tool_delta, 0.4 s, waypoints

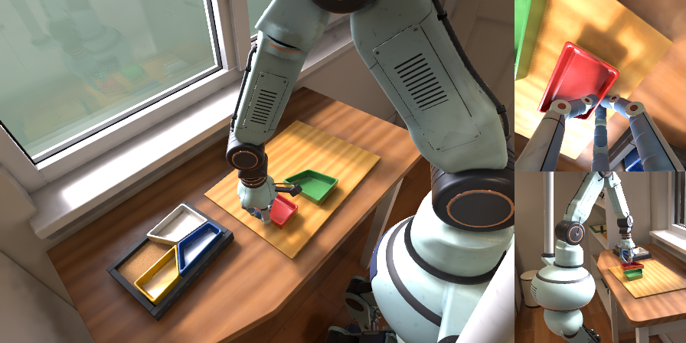R -36 647 479, 7 100 7, -66 10 -74, 2, tips 0 -12 147, 7 4 146, -6 4 147. Base. Camera 1505, -6 71 70, 100 8 0

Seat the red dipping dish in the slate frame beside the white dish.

R500498473500500500534t500531479i468481468m532480468 B500500500
